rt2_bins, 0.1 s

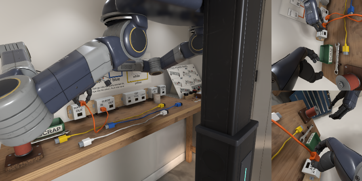R 522 225 1029, 47 2 -88, -1 100 2, 25, tips 15 26 125, 24 66 126, 7 66 125, -10 43 56, -22 42 51. L 445 445 1091, 33 33 -88, -70 71 0, 38, tips 16 -20 124, 23 -73 126, 7 -73 125, -10 -41 65, -21 -39 59. Base. Camera -293 467 1250, 78 -58 -21, -61 -79 -6

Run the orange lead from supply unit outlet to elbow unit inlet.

0 128 128 128 128 128 128 228 128 128 128 128 128 128 128 128 128 128 128 128 128 128 128 128 128 128 128 128 128 155 128 128 128 128 128 128 128 128 128 128 128 128 128 128 128 128 128 128
